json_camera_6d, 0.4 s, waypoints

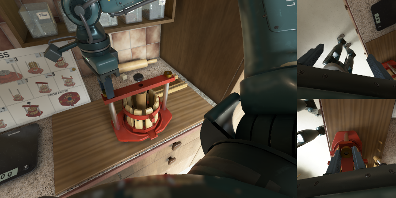R -120 -24 399, -1 71 71, -61 -56 56, 28. L -377 156 78, 0 71 70, 21 -69 70, 110. Base. Head -38 45. Camera 1410, 0 -71 -70
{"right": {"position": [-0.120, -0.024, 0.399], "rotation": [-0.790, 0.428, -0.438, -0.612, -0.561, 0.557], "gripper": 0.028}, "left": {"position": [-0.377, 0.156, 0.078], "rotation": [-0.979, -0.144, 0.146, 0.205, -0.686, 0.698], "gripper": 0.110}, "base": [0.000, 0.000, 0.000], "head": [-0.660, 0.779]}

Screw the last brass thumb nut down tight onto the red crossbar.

{"right": {"position": [-0.122, -0.024, 0.399], "rotation": [-0.805, 0.412, -0.427, -0.593, -0.575, 0.564], "gripper": 0.040}, "left": {"position": [-0.377, 0.157, 0.078], "rotation": [-0.979, -0.144, 0.146, 0.205, -0.686, 0.698], "gripper": 0.110}, "base": [0.000, 0.000, 0.000], "head": [-0.660, 0.778]}
